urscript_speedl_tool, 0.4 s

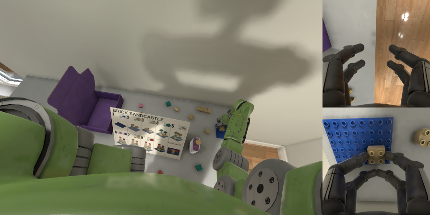R 410 842 294, 0 100 0, -99 0 12, 24, tips 18 -19 146, 18 21 146, -18 5 141, -18 -5 141. L -496 655 29, 0 100 0, -17 0 -98, 46, tips 18 31 147, 18 -31 147, -18 -31 147, -18 31 147. Base. Camera 876, 0 89 45, 100 0 0

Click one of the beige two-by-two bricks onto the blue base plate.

speedl(in_tool([0.005, 0.002, 0.037, 0.00, 0.00, 0.00]), a=5) # right
rq_move(235) # right
set_thumb([0.000, 0.000, 0.000]) # right
set_index([0.000, 0.000, 0.000]) # right
set_middle([0.000, 0.000, 0.000]) # right
set_ring([0.000, 0.000, 0.000]) # right
speedl(in_tool([-0.001, 0.002, 0.000, 0.00, 0.00, 0.00]), a=5) # left
rq_move(162) # left
set_thumb([0.000, 0.000, 0.000]) # left
set_index([0.000, 0.000, 0.000]) # left
set_middle([0.000, 0.000, 0.000]) # left
set_ring([0.000, 0.000, 0.000]) # left
set_base([0.000, 0.000, 0.000])
